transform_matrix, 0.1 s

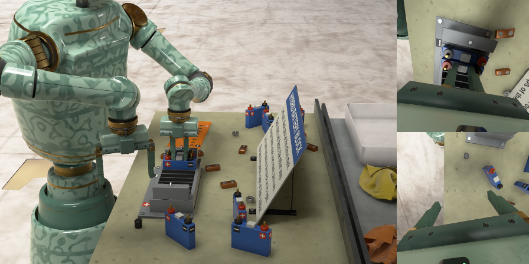R 461 -334 208, -1 1 -100, 72 70 0, 110. L 388 43 92, -2 0 -100, 92 39 -2, 26. Base. Camera 1271 -1441 875, -45 81 -38, 88 48 -2
right matrix: -0.697 0.717 -0.008 0.461 0.717 0.697 0.007 -0.334 0.011 -0.001 -1.000 0.208; gripper: 0.110
left matrix: -0.393 0.919 -0.020 0.388 0.919 0.393 -0.004 0.043 0.004 -0.020 -1.000 0.092; gripper: 0.026
base: 0.000 0.000 0.000

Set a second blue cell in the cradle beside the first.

right matrix: -0.698 0.717 -0.008 0.461 0.716 0.698 0.007 -0.334 0.011 -0.001 -1.000 0.208
left matrix: -0.393 0.919 -0.019 0.387 0.920 0.393 -0.004 0.045 0.004 -0.019 -1.000 0.112; gripper: 0.035
